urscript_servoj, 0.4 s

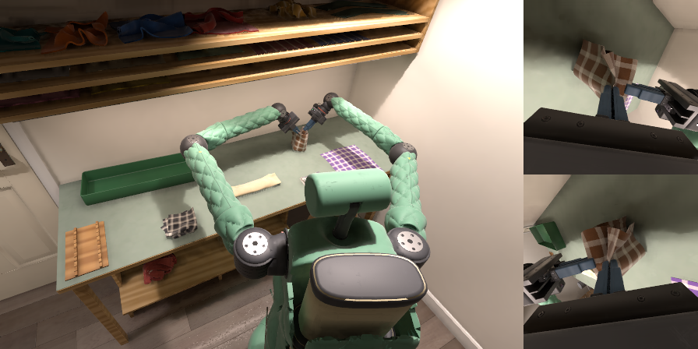R joints 91 26 -85 60 129 -87 -169, 961 -67 136, -27 61 -74, 29 -68 -67, 2. L joints 97 32 -94 86 106 -49 -106, 938 -13 138, 27 -61 -75, 30 -68 67, 2. Torso joints 456. Base. Camera -416 268 1045, 73 -5 -68, -3 -100 4
servoj([1.5901, 0.4500, -1.4815, 1.0493, 2.2513, -1.5109, -2.9446]) # right
rq_move(251) # right
servoj([1.6924, 0.5554, -1.6432, 1.5016, 1.8497, -0.8531, -1.8520]) # left
rq_move(250) # left
set_torso([0.456])
set_base([0.000, 0.000, 0.0000])

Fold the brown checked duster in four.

servoj([1.5842, 0.4398, -1.4838, 1.0948, 2.2155, -1.4780, -2.9135]) # right
rq_move(255) # right
servoj([1.6624, 0.6140, -1.6279, 1.5556, 1.8353, -0.8220, -1.8733]) # left
rq_move(255) # left
set_base([0.000, 0.000, 0.0002])
